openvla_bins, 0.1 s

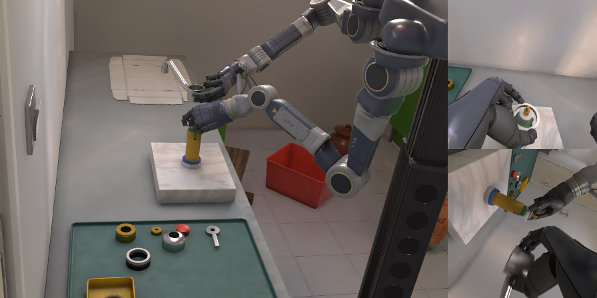R -81 -176 1756, -97 22 7, 6 51 -86, 47, tips 15 16 124, 24 79 125, 6 77 126, -10 43 56, -22 42 50. L -82 -79 1626, -39 28 88, 89 -12 43, 32, tips 15 -13 124, 15 -77 125, 6 -44 64, -10 -42 57, -21 -41 52. Base. Camera 884, 11 -88 -46

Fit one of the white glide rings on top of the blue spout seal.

128 128 128 128 128 128 86 128 128 128 128 128 128 128 128 128 128 128 128 128 128 128 128 131 129 128 128 128 46 128 128 128 128 128 128 128 128 128 128 128 128 128 128 128 128 128 128
